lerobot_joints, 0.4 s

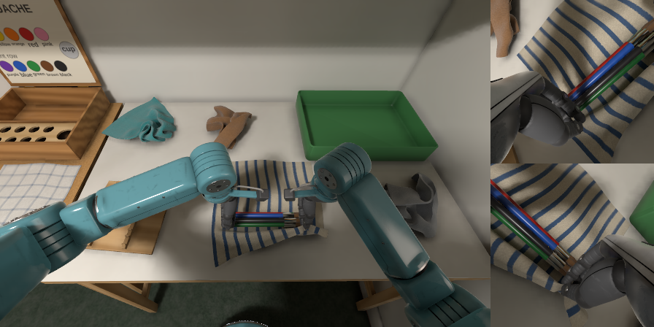R joints 23 16 -29 114 19 -112 35, 376 -146 61, -47 -1 -88, 88 1 -47, 0, tips 15 45 122, 19 55 125, 4 52 124. L joints 50 18 -68 104 40 -100 71, 375 40 60, -48 0 -88, -88 -1 48, 0, tips 14 -44 122, 23 -53 126, 4 -53 125. Torso joints 326. Base. Head 0 52. Camera 137 0 595, 62 0 -78, 0 -100 0
{"right_j1.pos": 22.7, "right_j2.pos": 15.7, "right_j3.pos": -29.1, "right_j4.pos": 114.1, "right_j5.pos": 18.6, "right_j6.pos": -111.8, "right_j7.pos": 34.9, "right_grip.pos": 0, "right_thumb_x.pos": 14.5, "right_thumb_y.pos": 44.6, "right_thumb_z.pos": 122.4, "right_index_x.pos": 19.4, "right_index_y.pos": 55.4, "right_index_z.pos": 124.9, "right_middle_x.pos": 4.1, "right_middle_y.pos": 52.3, "right_middle_z.pos": 123.6, "left_j1.pos": 50.1, "left_j2.pos": 18.3, "left_j3.pos": -68.0, "left_j4.pos": 104.3, "left_j5.pos": 39.5, "left_j6.pos": -100.1, "left_j7.pos": 70.9, "left_grip.pos": 0, "left_thumb_x.pos": 13.8, "left_thumb_y.pos": -44.3, "left_thumb_z.pos": 121.8, "left_index_x.pos": 22.5, "left_index_y.pos": -53.1, "left_index_z.pos": 125.8, "left_middle_x.pos": 3.6, "left_middle_y.pos": -53.3, "left_middle_z.pos": 125.4, "t1.pos": 326.1, "forward.pos": 0.0, "left.pos": 0.0, "turn_left.pos": 0.0, "pan.pos": 0.0, "tilt.pos": 51.6}

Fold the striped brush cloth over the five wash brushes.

{"right_j1.pos": 30.7, "right_j2.pos": 14.3, "right_j3.pos": -29.7, "right_j4.pos": 102.1, "right_j5.pos": 26.0, "right_j6.pos": -114.9, "right_j7.pos": 34.4, "right_grip.pos": 0, "right_thumb_x.pos": 17.9, "right_thumb_y.pos": 63.3, "right_thumb_z.pos": 113.1, "right_index_x.pos": 19.8, "right_index_y.pos": 40.0, "right_index_z.pos": 117.8, "right_middle_x.pos": 4.5, "right_middle_y.pos": 47.5, "right_middle_z.pos": 121.3, "left_j1.pos": 53.0, "left_j2.pos": 14.9, "left_j3.pos": -64.7, "left_j4.pos": 92.5, "left_j5.pos": 47.7, "left_j6.pos": -100.6, "left_j7.pos": 64.0, "left_grip.pos": 0, "left_thumb_x.pos": 16.3, "left_thumb_y.pos": -58.6, "left_thumb_z.pos": 114.7, "left_index_x.pos": 20.9, "left_index_y.pos": -41.7, "left_index_z.pos": 120.2, "left_middle_x.pos": 4.1, "left_middle_y.pos": -48.1, "left_middle_z.pos": 121.9, "t1.pos": 327.0, "forward.pos": 0.0, "left.pos": -0.1, "turn_left.pos": 0.0, "pan.pos": 0.0, "tilt.pos": 51.6}
